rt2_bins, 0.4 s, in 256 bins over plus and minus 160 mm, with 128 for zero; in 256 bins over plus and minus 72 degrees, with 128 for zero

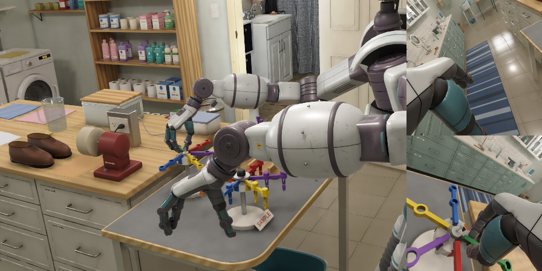R 819 -229 174, 5 2 -100, 70 71 5, 12, tips 21 39 152, 29 71 153, 5 73 154. L 423 601 335, 0 0 -100, -100 0 0, 119, tips 21 14 152, 30 -130 154, 6 -130 154. Base. Camera 2 1582 952, 35 -87 -35, -94 -33 -9

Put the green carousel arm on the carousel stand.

0 128 128 150 128 128 128 140 128 117 128 129 143 127 128 140 128 128 128 128 128 128 128 0 128 128 128 128 128 128 128 128 128 128 128 128
